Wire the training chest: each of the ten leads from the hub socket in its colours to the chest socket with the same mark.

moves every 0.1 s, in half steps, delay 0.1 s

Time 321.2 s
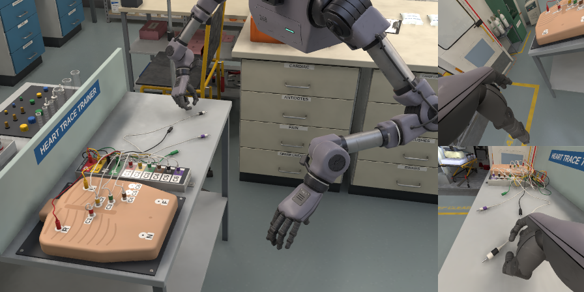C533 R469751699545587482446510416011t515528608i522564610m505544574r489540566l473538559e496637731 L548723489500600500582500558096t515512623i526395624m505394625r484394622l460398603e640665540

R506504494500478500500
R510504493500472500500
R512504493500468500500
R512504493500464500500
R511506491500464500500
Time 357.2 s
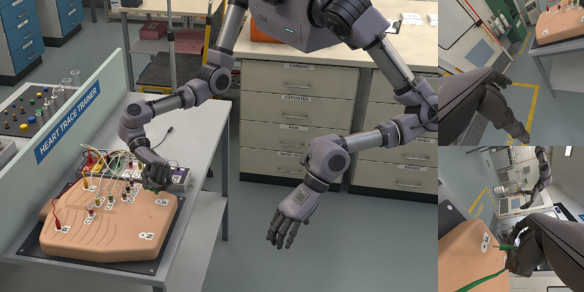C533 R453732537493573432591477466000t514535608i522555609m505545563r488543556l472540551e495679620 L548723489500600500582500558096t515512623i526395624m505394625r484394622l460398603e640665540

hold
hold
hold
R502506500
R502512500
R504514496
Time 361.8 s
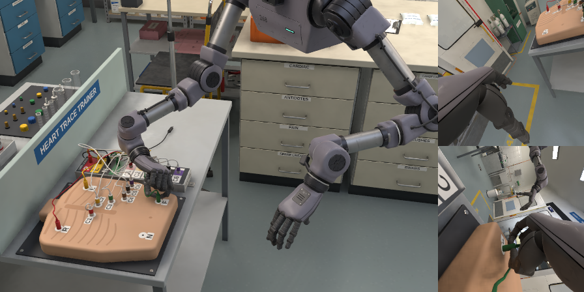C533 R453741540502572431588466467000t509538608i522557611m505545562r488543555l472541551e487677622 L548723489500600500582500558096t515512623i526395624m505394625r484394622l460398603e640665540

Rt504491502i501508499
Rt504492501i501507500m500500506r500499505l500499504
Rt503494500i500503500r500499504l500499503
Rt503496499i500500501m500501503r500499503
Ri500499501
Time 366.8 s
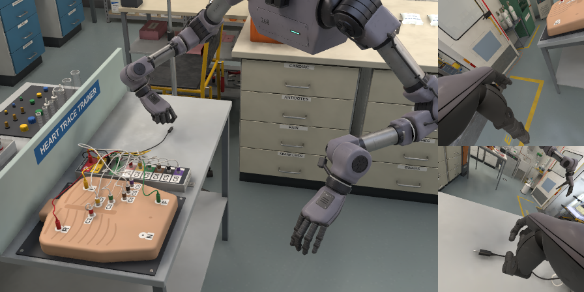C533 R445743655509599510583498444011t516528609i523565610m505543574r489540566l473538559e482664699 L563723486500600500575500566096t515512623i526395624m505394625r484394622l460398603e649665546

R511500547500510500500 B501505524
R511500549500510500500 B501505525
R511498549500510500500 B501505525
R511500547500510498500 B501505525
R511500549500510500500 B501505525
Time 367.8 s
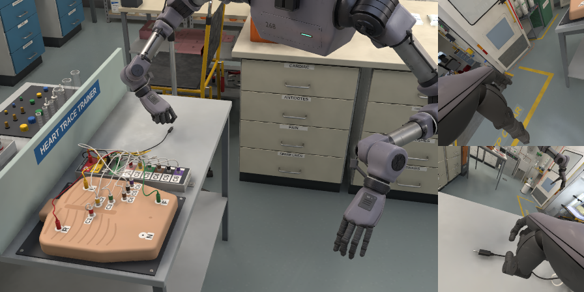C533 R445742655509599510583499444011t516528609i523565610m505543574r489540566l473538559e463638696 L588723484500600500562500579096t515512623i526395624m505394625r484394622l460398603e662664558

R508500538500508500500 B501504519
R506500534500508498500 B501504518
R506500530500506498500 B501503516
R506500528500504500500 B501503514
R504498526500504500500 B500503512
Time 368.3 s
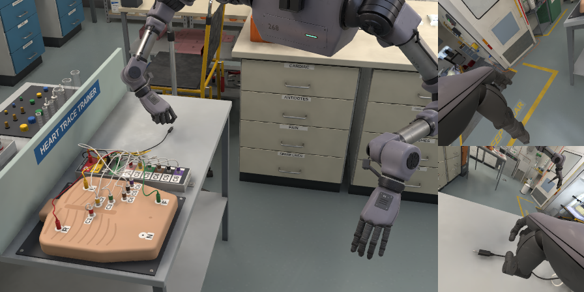C533 R445743654509599510583498444011t516528609i523565610m505543574r489540566l473538559e456630688 L598723484500600500556500583096t515512623i526395624m505394625r484394622l460398603e667665564

R505498520500504500500 B500502510
R505500516500504500500 B500501508
R501500510 B501501506
R500500506
hold
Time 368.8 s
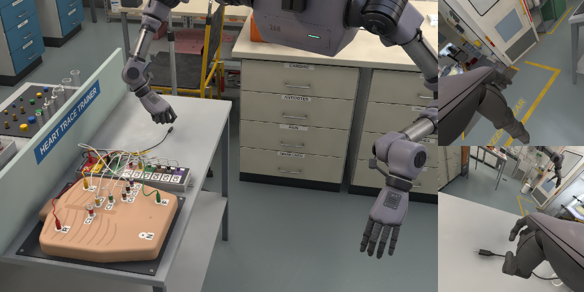C533 R445742655509599510583498444011t516528609i523565610m505543574r489540566l473538559e452626684 L603724485500600500553500585096t515512623i526395624m505394625r484394622l460398603e669665566

hold
hold
hold
R500502500504500500500
R500506500508500497500
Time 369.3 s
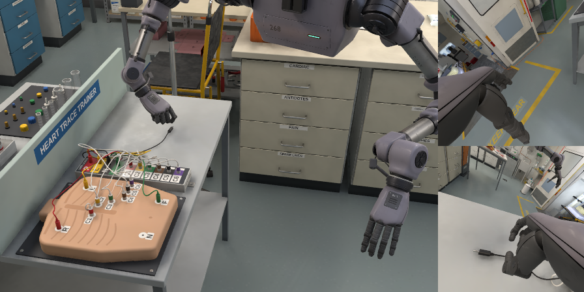C533 R445742654509599510583498444011t516528609i523565610m505543574r489540566l473538559e452626683 L603723484500600500553500585096t515512623i526395624m505394625r484394622l460398603e669665566

R502514498514500495500
R504520496522502495500
R504524496528502492500
R502528498532502492500
R502526496530502492500
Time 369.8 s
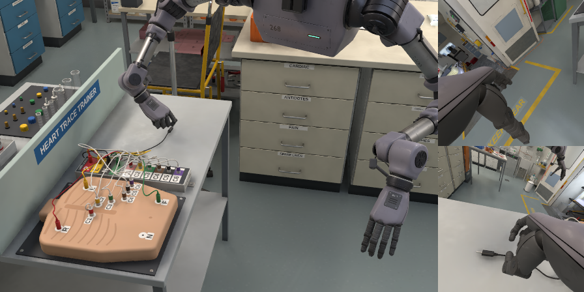C533 R446746655514596525582503443011t516528609i523565610m505543574r489540566l473538559e459639684 L603723485500600500553500585096t515512623i526395624m505394625r484394622l460398603e669665566

R502524496528502494500
R502516498520500497500
R502510500512500497500
hold
R500502500502500500500
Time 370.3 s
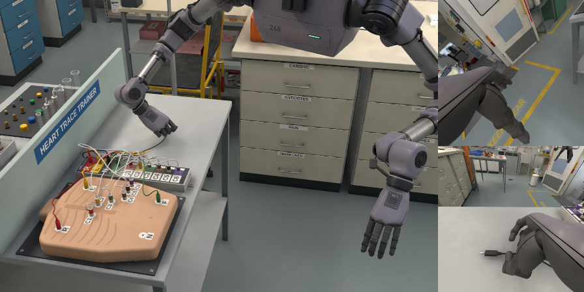C533 R447751655519588543582510444011t516528609i523565610m505543574r489540566l473538559e467655678 L603723484500600500553500585096t515512623i526395624m505394625r484394622l460398603e669665566

hold
hold
R503502508
R505508520
R508516532
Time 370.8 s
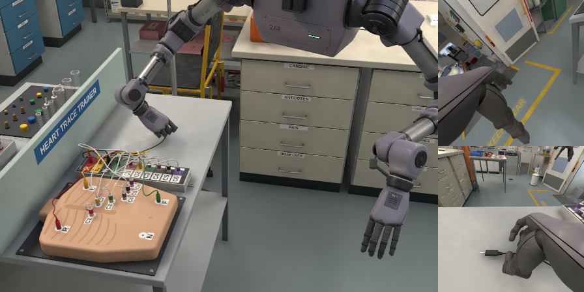C533 R447751655519588544582510444011t516528609i523565610m505543574r489540566l473538559e467656678 L603723484500600500553500585096t515512623i526395624m505394625r484394622l460398603e669665566

R510524537
R508526530
R505526516
R500522504
R500520500
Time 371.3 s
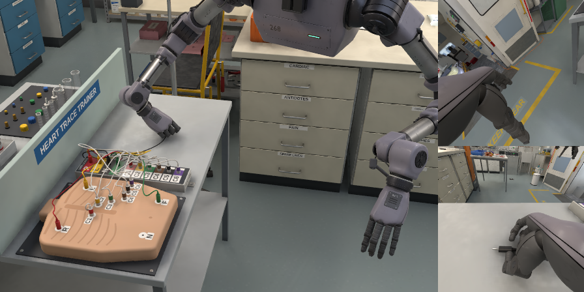C533 R449757662520588544582510444011t516528609i523565610m505543574r489540566l473538559e470658677 L603724485500600500553500585096t515512623i526395624m505394625r484394622l460398603e669665566

hold
hold
Rt499502500i500497500
Rt499504500i499496500
hold
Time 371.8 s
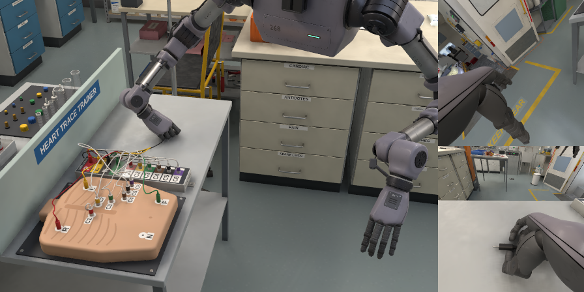C533 R449759662520588544582510444010t516528608i523565609m505543574r489540566l473538559e471661675 L603724485500600500553500585096t515512623i526395624m505394625r484394622l460398603e669665566

Ri499496501
Rt499502501i499496501
Ri499496501
Rt499503500i499495500
Ri500499500
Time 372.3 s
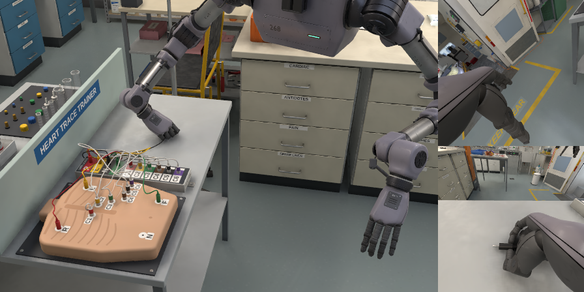C533 R449759662519588544582510444003t516532608i522558610m505543574r489540566l473538559e471661676 L603724485500600500553500585096t515512623i526395624m505394625r484394622l460398603e669665566

Rt500502499i500497498r500500499
Rt500505498i499494497m500500497r500500497l500500498
Rt500508497i499492496
Rm500500497r500500497l500500497
Ri499493496m500500497r500500497
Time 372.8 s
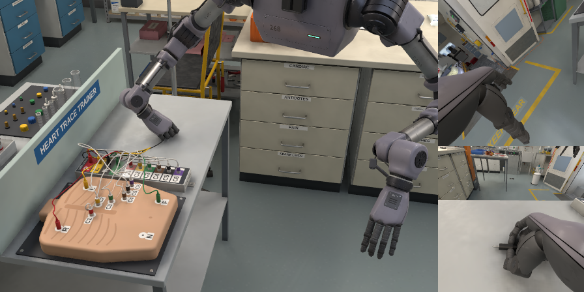C533 R449759663519588544582510444001t516533607i522556609m505543572r489540564l473538558e471661676 L603724485500600500553500585096t515512623i526395624m505394625r484394622l460398603e669665566

Rm500500497l500500498
R502504498m500500497r500500497l500500498
hold
Rm500500497r500501497l500501498
R504498500t501511496i499490495m500500497r500501497l500501498
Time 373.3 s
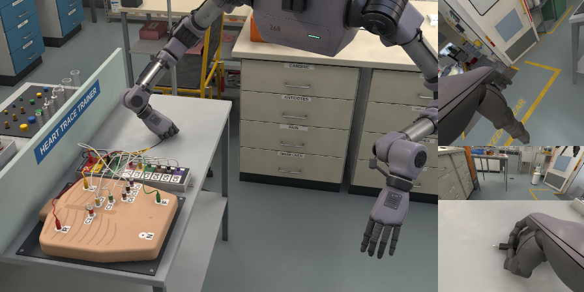C533 R449759663519588544582510444001t516534607i522555608m505543568r489540559l473538554e471661676 L603724485500600500553500585096t515512623i526395624m505394625r484394622l460398603e669665566

R504488504502504500500t501512495i499489494m500500497l500501498
R505476514504508498500t502513495i499488494m500501498r500501498l500501498
R506464524504512496500t502510496i499492496m500501498
R508460536504514496500t502506498i499495498r500501499l500501499
R511466547504516496500t502507497i499494497m500501499
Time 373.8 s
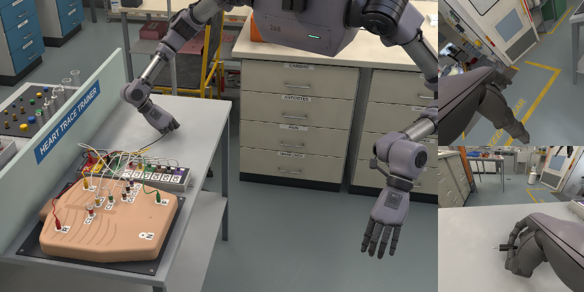C533 R450754666523586545579511439000t514534608i522554609m505544564r488542556l472539551e468655680 L603723485500600500553500585096t515512623i526395624m505394625r484394622l460398603e669665566

R516474557504516496500r500501500
R516480563504514498500t502507497
R518480565506514498500
R518480565506514496500
R518482565504516496500
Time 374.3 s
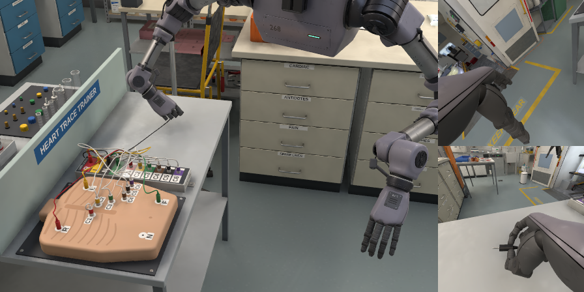C533 R455747681531584545570512429001t514534608i522555609m505545563r488543556l472540551e464640687 L603723484500600500553500585096t515512623i526395624m505394625r484394622l460398603e669665566

R516482563504514496500
R518482565506514496500
R518482565506514496500
R518482565504514496500
R516482563504514496500
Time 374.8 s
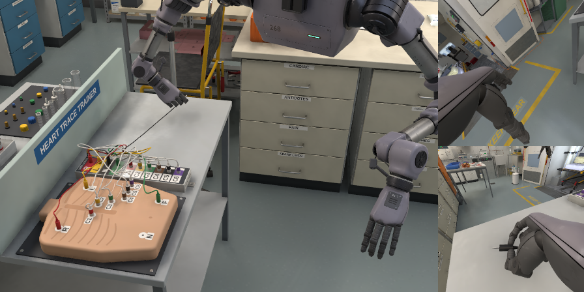C533 R460742698540581543560512421001t514534608i522555609m505545563r488543556l472540551e463633690 L603723485500600500553500585096t515512623i526395624m505394625r484394622l460398603e669665566

R514486555504512498500
R513490541504508498500
R508494524
R503496508502502500500
hold
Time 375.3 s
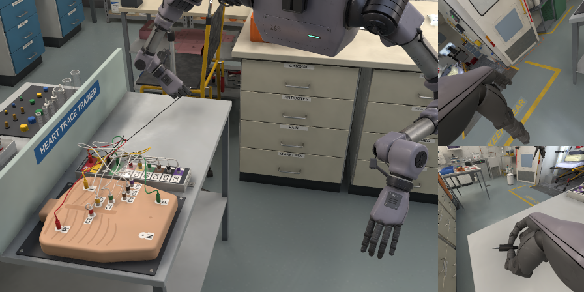C533 R463739709545579542554513417001t514534608i522555609m505545563r488543556l472540551e464632692 L603723485500600500553500585096t515512623i526395624m505394625r484394622l460398603e669665566

R500500500
hold
hold
hold
R500500502
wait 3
R497500490
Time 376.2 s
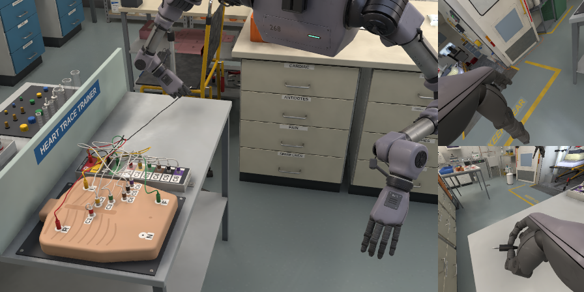C533 R463739709545579542554514417001t514534608i522555609m505545563r488543556l472540551e464632692 L603723484500600500553500585096t515512623i526395624m505394625r484394622l460398603e669665566

R494498476
R489492453
R484490433
R476488413
R473486400500500498500
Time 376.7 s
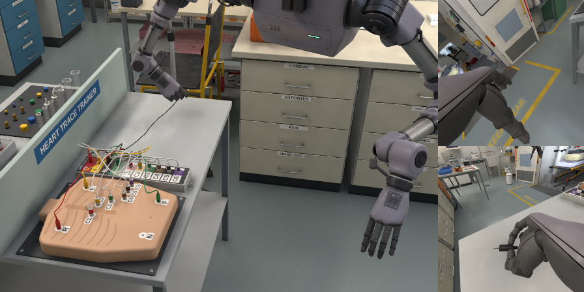C533 R460738698545579542554514417001t514534608i522555609m505545563r488543556l472540551e460628690 L603724485500600500553500585096t515512623i526395624m505394625r484394622l460398603e669665566

R473484394
R473486396t502508497
R473484396t502507497
R473482394
R473480396
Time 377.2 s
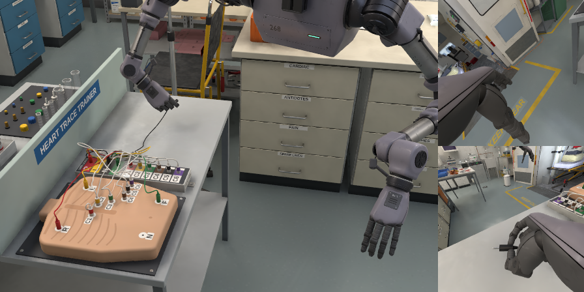C533 R453733670546578543554514417001t514534608i522555609m505545563r488543556l472540551e452624684 L603723485500600500553500585096t515512623i526395624m505394625r484394622l460398603e669665566

R475478397498502502500t502508497
R477474395496502502500t502507497
R479468395496500504500
R479466397494500504500
R481464401494502504500t502508497
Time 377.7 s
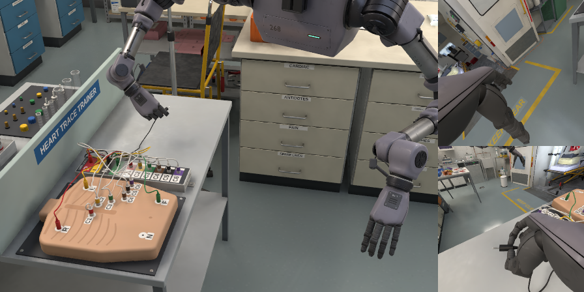C533 R446726643544580541554513417001t514534608i522555609m505545563r488543556l472540551e448625679 L603723484500600500553500585096t515512623i526395624m505394625r484394622l460398603e669665566

R481464401492502507500t502507497
R483466401491502509500t502508497
R485468397487502513500t502507497
R489474396481502517500t502508497
R494484406477504522500t503509496i500492496
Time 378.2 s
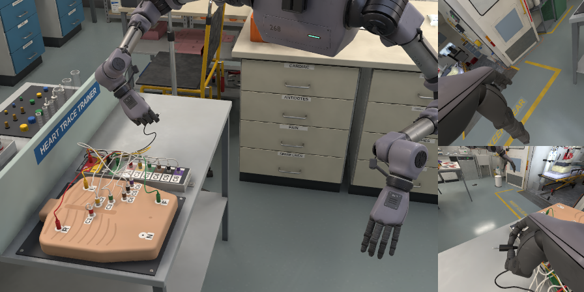C533 R442717616537587534552511415001t514534608i522555609m505545563r488543556l472540551e447630675 L603723484500600500553500585096t515512623i526395624m505394625r484394622l460398603e669665566

R498492410474504526500t503511495i499491495
R501496416472504528500t503512494i499490494
R503498420472504526500t503513494i499489493
R501498418472504528500t503514493i499487492
R503498418472504528500
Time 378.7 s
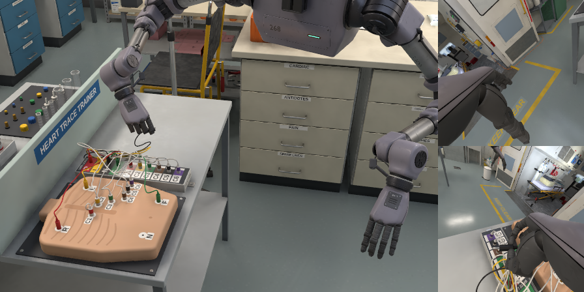C533 R440716592516598511548502412001t514534608i522554609m505545563r488543556l472540551e448634674 L603724485500600500553500585096t515512623i526395624m505394625r484394622l460398603e669665566

R503498420472504528500t504514493
R503500420472504528500
R503502420472504528500
R505502422472504528500
R507504425474504528500
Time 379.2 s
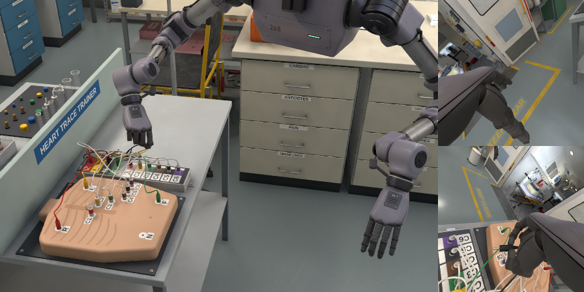C533 R440715570492599486546492411000t513534608i522554609m505545563r488543556l472540551e461656671 L603723484500600500553500585096t515512623i526395624m505394625r484394622l460398603e669665566

R507506425474504528500
R509508425472504528500
R507508425472504528500
R508508433476504526500t504513494i499489493
R504506444479504521500t504514493i499488492
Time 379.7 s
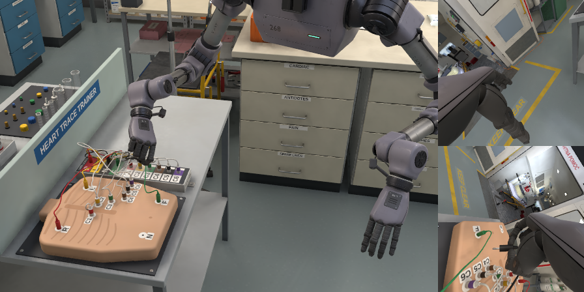C533 R441716549468588464546481413000t513534608i522554609m505545563r488543556l472540551e482678657 L603723485500600500553500585096t515512623i526395624m505394625r484394622l460398603e669665566

R503504460485502515500t504510495i499491495
R502502476493502509500t503507497i499494497
R501500490496500504500
R500500498498500502500
hold
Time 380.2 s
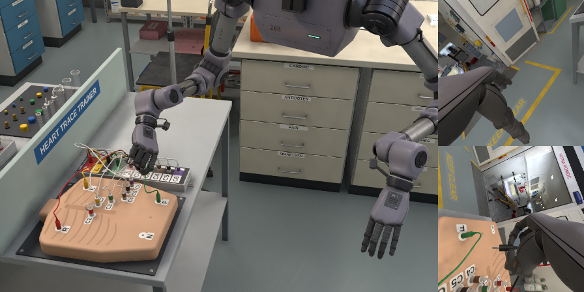C533 R441717541459580457546478414001t514534609i522554609m505545563r488543556l472540551e493685648 L603723484500600500553500585096t515512623i526395624m505394625r484394622l460398603e669665566

hold
R501502490
R503504478
R503506460498500502500
R505510448496500504500
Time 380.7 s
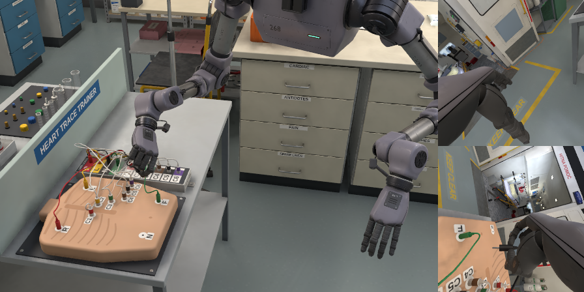C533 R441717538458580457546478414001t514534609i522554609m505545563r488543556l472540551e494686646 L603724485500600500553500585096t515512623i526395624m505394625r484394622l460398603e669665566

R506510441496500504500
R506510439496500504500
R504510440496500504500
R506510439496502502500
R506510441496502502500
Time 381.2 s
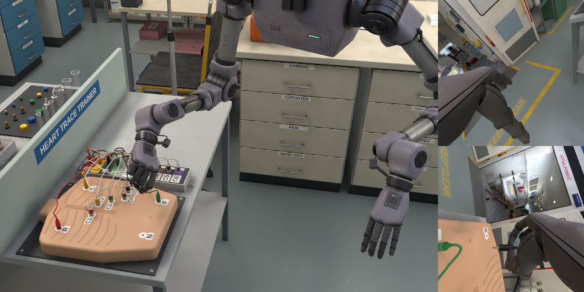C533 R442720523456577454547476415001t514534609i522554609m505545563r488543556l472540551e500689629 L603724485500600500553500585096t515512623i526395624m505394625r484394622l460398603e669665566

R506510441496500504500
R504510442496500504500
R504510440496500504500
R506518445
R505526456498500502500
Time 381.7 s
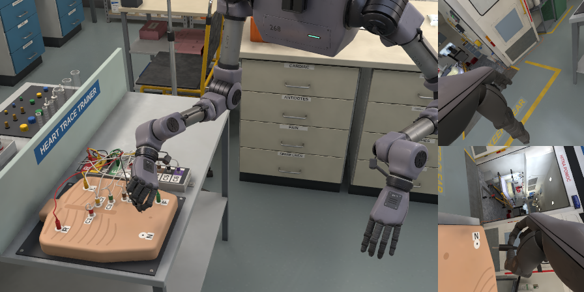C533 R443723507453574452548475416001t514534609i522554610m505545563r488543556l472540551e504689613 L603723485500600500553500585096t515512623i526395624m505394625r484394622l460398603e669665566

R502538472498502502500
R501544488
R502538498
R500528500
R500514500
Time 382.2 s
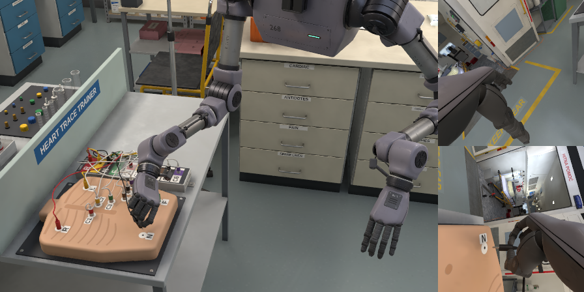C533 R444732502452573451547475415001t514534609i522554610m505545563r488543556l472540551e504687607 L603723485500600500553500585096t515512623i526395624m505394625r484394622l460398603e669665566

R500504500
hold
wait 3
R500506500500498500500
R502512498
R500512496
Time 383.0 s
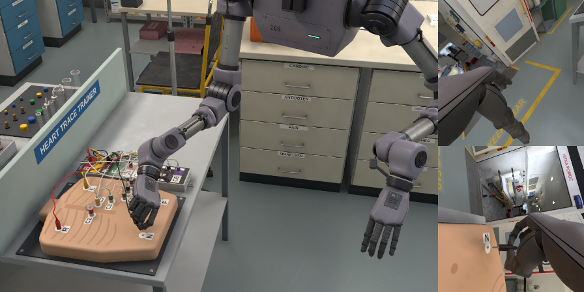C533 R444734502452573451547475416001t514534609i522554610m505545563r488543556l472540551e503687607 L603723485500600500553500585096t515512623i526395624m505394625r484394622l460398603e669665566

R497510492
R495508492
R497508492
R504506500
R508504505
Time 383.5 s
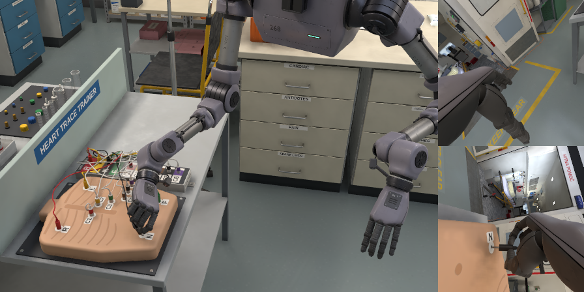C533 R443737500452573451548475416001t514534609i522554610m505545563r488543556l472540551e502687605 L603723485500600500553500585096t515512623i526395624m505394625r484394622l460398603e669665566

R511504511
R513504511t502509496i499492496
R513504511t502511495i499491494
R511506511t503512495i499490494
Rt504513494i499489493
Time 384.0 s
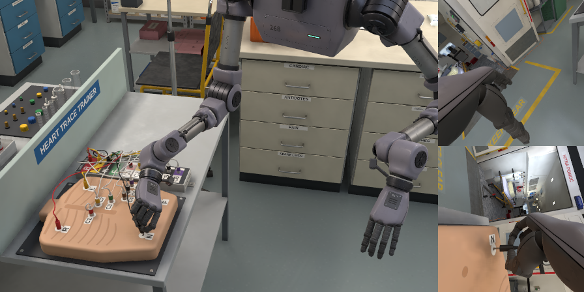C533 R445736502452573451548475416001t513534608i522554610m505545563r488543556l472540551e504688607 L603724484500600500553500585096t515512623i526395624m505394625r484394622l460398603e669665566

Rt504514493i499487492
hold
hold
R502496502t505514493
R502488502
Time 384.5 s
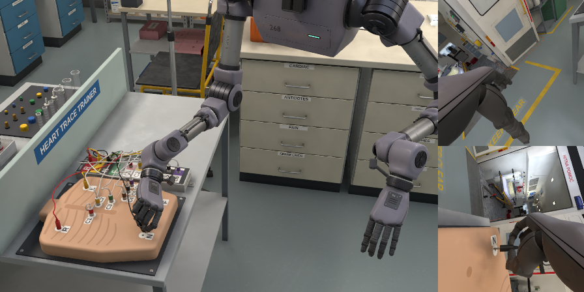C533 R446737503452573451548475416000t513534608i522554609m505545563r488543556l472540551e505688608 L603723484500600500553500585096t515512623i526395624m505394625r484394622l460398603e669665566

R500484500t504512494i499490493
R498484498t504508497i500493496
Rt504506497i500494497
hold
Rt502507497
